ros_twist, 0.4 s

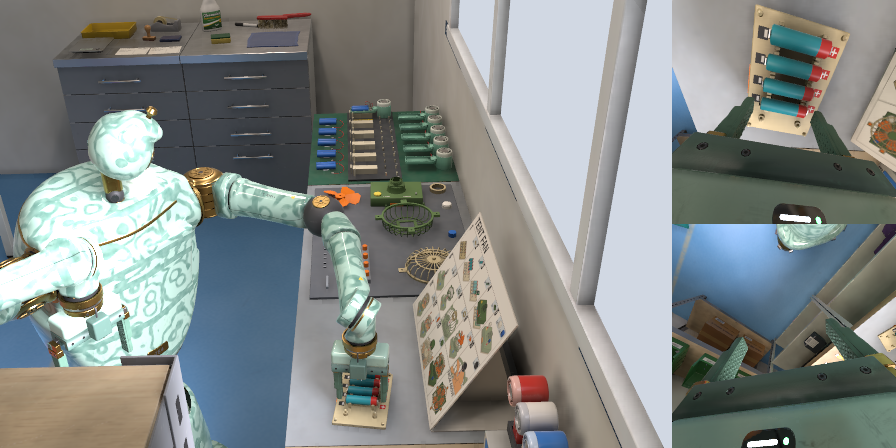R 379 -259 278, 0 0 -100, 0 100 0, 110. L 632 151 41, 1 1 -100, 87 50 1, 80. Base. Camera 1338 -746 1113, -56 66 -50, 78 63 -3

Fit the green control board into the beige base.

right_twist: {linear: {x: 0.000, y: 0.000, z: 0.000}, angular: {x: 0.00, y: 0.00, z: 0.00}}
right_gripper: {position: 0.110}
left_twist: {linear: {x: -0.004, y: 0.005, z: 0.027}, angular: {x: 0.00, y: 0.00, z: 0.00}}
left_gripper: {position: 0.080}
cmd_vel: {linear: {x: 0.000, y: 0.000}, angular: {z: 0.000}}
